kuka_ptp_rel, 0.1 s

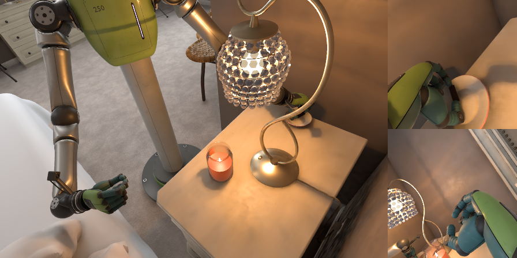R joints 35 14 -10 46 126 -78 -38, 613 -120 951, -25 97 -3, 85 24 46, 6, tips 17 32 106, 18 62 108, 6 43 74, -9 41 66, -21 39 60. L joints 11 33 -5 75 -16 -86 93, 461 596 751, 0 22 -97, 5 -97 -22, 20, tips 18 -22 107, 18 -70 108, 6 -45 63, -10 -43 56, -22 -42 51. Camera 1012 19 1465, -69 13 -71, 33 93 -15

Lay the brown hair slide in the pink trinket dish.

R: GRIP(5.8)
L: PTP_REL {A1 -0.05, A2 0.09, A3 0.10, A4 0.32, A5 0.08, A6 -0.24, A7 -0.16}
L: GRIP(25.7)
L: SET_thumb({thumb_x -0.2, thumb_y 1.6, thumb_z -0.1})
L: SET_index({index_x -1.0, index_y -4.7, index_z -0.1})
L: SET_middle({middle_x 0.0, middle_y 1.0, middle_z 2.0})
L: SET_ring({ring_x 0.1, ring_y 1.3, ring_z 2.2})
